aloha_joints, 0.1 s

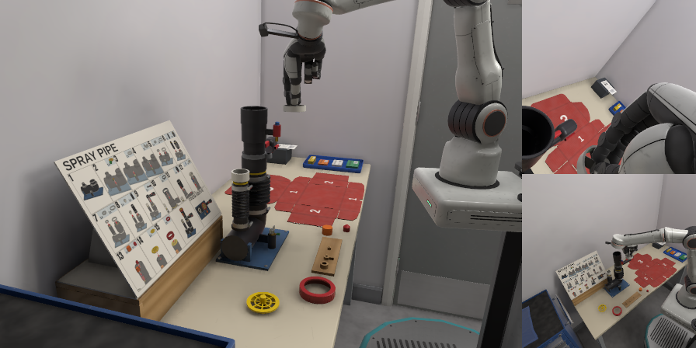R joints -24 10 93 -80 112 73, 570 43 421, 0 -16 -99, 17 -97 16, 0, tips 22 56 176, 33 74 176, 9 82 179, -15 61 80, -31 59 72. Torso joints 568. Base. Camera 526 1194 586, 11 -94 -32, -99 -12 1
[-0.421, 0.183, 1.629, -1.399, 1.950, 1.269, 0.00, 0.022, 0.056, 0.176, 0.033, 0.074, 0.176, 0.009, 0.082, 0.179, -0.015, 0.061, 0.080, -0.031, 0.059, 0.072, 0.568, 0.000, 0.000, 0.000]

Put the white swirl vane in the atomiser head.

[-0.408, 0.296, 1.387, -1.484, 2.064, 1.104, 0.00, 0.023, 0.067, 0.172, 0.032, 0.071, 0.175, 0.008, 0.072, 0.174, -0.015, 0.061, 0.079, -0.031, 0.059, 0.072, 0.568, 0.000, 0.000, 0.000]
